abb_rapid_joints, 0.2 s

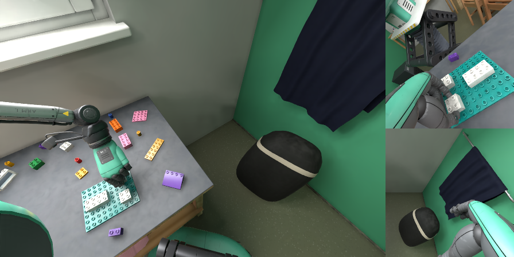R joints 64 110 -19 130 104 -76 32, 396 -339 377, 0 0 -100, 100 0 0, 96, tips 15 -12 123, 21 106 124, 4 106 125, -13 107 122, -28 104 102. L joints -28 112 4 118 -51 63 56, 291 310 30, 0 1 -100, 74 68 1, 15, tips 16 -26 124, 16 -67 125, 6 -45 63, -10 -42 56, -22 -42 51. Torso joints 171. Base. Head 12 40. Camera 175 18 506, 59 16 -79, 20 -98 -5
T_ROB_R: MoveAbsJ [64.5,110.1,-18.8,129.5,103.5,-75.6,32.0], vmax, fine, tool0;
T_ROB_R: g_MoveTo 96.0;
T_ROB_R: Set_thumb [14.9,-12.0,123.1];
T_ROB_R: Set_index [21.1,105.6,124.2];
T_ROB_R: Set_middle [4.0,106.3,125.3];
T_ROB_R: Set_ring [-12.5,106.7,121.6];
T_ROB_R: Set_little [-28.2,104.4,102.2];
T_ROB_L: MoveAbsJ [-28.1,111.8,3.7,117.6,-51.5,63.0,55.8], vmax, fine, tool0;
T_ROB_L: g_MoveTo 15.1;
T_ROB_L: Set_thumb [15.9,-25.7,123.8];
T_ROB_L: Set_index [15.5,-66.9,124.8];
T_ROB_L: Set_middle [6.3,-44.8,63.0];
T_ROB_L: Set_ring [-10.4,-42.5,56.0];
T_ROB_L: Set_little [-21.9,-41.8,50.8];
Set_torso [171.3];
Set_base [0.0,0.0,0.0];
Set_head [12.0,39.9];

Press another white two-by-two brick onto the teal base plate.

T_ROB_R: MoveAbsJ [64.4,110.0,-18.6,129.5,103.5,-75.7,32.1], vmax, fine, tool0;
T_ROB_L: MoveAbsJ [-28.9,111.9,4.1,117.3,-51.4,62.7,55.7], vmax, fine, tool0;
T_ROB_L: g_MoveTo 0.1;
T_ROB_L: Set_thumb [16.9,-49.7,115.8];
T_ROB_L: Set_index [18.5,-43.9,116.8];
T_ROB_L: Set_middle [6.3,-44.9,63.0];
T_ROB_L: Set_ring [-10.1,-42.4,56.1];
T_ROB_L: Set_little [-21.9,-41.8,51.8];
Set_base [0.0,-0.1,0.0];
